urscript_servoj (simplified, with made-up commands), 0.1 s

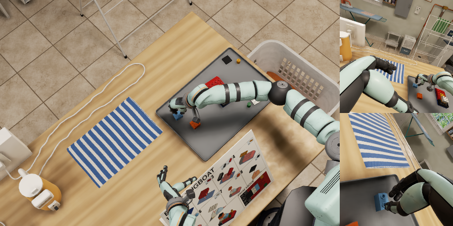R joints 69 50 -46 70 76 -75 49, 683 -273 49, 0 -1 -100, 100 6 0, 10, tips 12 25 105, 17 47 104, 3 49 105. L joints 96 62 -51 95 119 -66 99, 548 43 362, -15 -84 -53, -98 6 19, 81, tips 13 10 103, 18 -89 104, 3 -90 105. Torso joints 226. Base. Camera 355 364 1701, 20 -35 -92, -94 -34 -8
right: servoj([1.1967, 0.8783, -0.7954, 1.2255, 1.3325, -1.3102, 0.8519])
right: rq_move(223)
right: set_thumb([0.012, 0.025, 0.105])
right: set_index([0.017, 0.047, 0.104])
right: set_middle([0.003, 0.049, 0.105])
left: servoj([1.6813, 1.0857, -0.8879, 1.6573, 2.0764, -1.1497, 1.7328])
left: rq_move(0)
left: set_thumb([0.013, 0.010, 0.103])
left: set_index([0.018, -0.089, 0.104])
left: set_middle([0.003, -0.090, 0.105])
set_torso([0.226])
set_base([0.000, 0.000, 0.0000])

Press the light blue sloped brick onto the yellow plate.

right: servoj([1.2158, 0.8896, -0.7925, 1.2385, 1.3603, -1.3239, 0.7457])
right: rq_move(139)
right: set_thumb([0.013, 0.012, 0.105])
right: set_index([0.017, 0.066, 0.105])
right: set_middle([0.003, 0.064, 0.105])
left: servoj([1.6810, 1.0863, -0.8880, 1.6587, 2.0759, -1.1491, 1.7334])
left: set_middle([0.003, -0.089, 0.105])
set_base([0.000, 0.000, 0.0001])
